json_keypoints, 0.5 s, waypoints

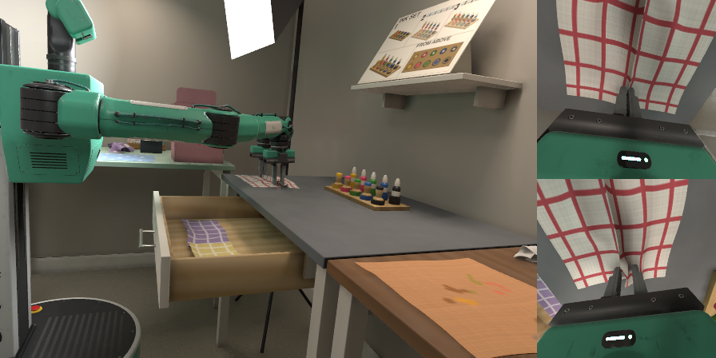R 763 -2 819, 7 0 -100, 100 0 7, 20. L 762 184 813, 0 1 -100, -100 2 0, 2. Base. Camera 278 -1181 1040, 35 92 -17, 94 -34 8
{"right": {"points": [754.5, -2.7, 938.5, 743.1, -2.0, 817.4, 782.7, -2.1, 820.1]}, "left": {"points": [761.2, 183.0, 933.4, 750.5, 183.9, 813.3, 772.7, 183.5, 813.4]}, "base": [0.0, 0.0, 0.000]}

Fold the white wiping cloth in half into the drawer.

{"right": {"points": [756.1, -3.1, 959.5, 741.6, -2.5, 838.2, 787.8, -2.6, 841.5]}, "left": {"points": [761.1, 183.3, 929.2, 750.0, 184.3, 809.2, 772.4, 183.9, 809.3]}}
